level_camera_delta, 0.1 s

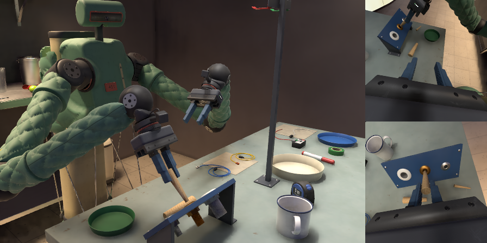R -28 345 719, 44 82 -36, -65 0 -76, 21. L 36 279 1002, -45 61 -65, -79 8 61, 45. Camera 501, 0 27 96, 100 0 0

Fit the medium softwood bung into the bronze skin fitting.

R509513491499500501480 L500500500
